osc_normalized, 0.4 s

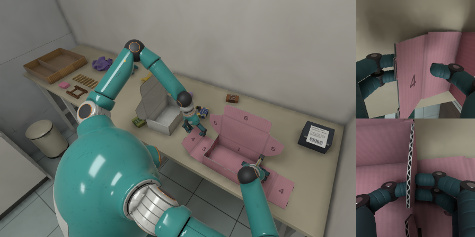R 528 -278 14, 65 16 -74, 22 -97 -2, 0, tips 0 -11 129, 12 6 130, -12 5 130. L 446 37 55, 13 -19 -97, 22 -95 21, 36, tips 0 27 130, 12 -26 131, -12 -26 131. Base. Camera 19 -471 855, 38 59 -71, 78 -61 -10

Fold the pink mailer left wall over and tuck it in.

[0.000, 0.000, 0.000, 0.000, 0.000, 0.000, 1.00, 0.000, 0.000, 0.000, 0.000, 0.000, 0.000, 0.000, 0.000, 0.000, 0.068, -0.237, 0.261, -0.064, -0.395, 0.096, 0.42, 0.000, 0.000, 0.000, 0.000, 0.000, 0.000, 0.000, 0.000, 0.000, 0.000, 0.000, 0.000]
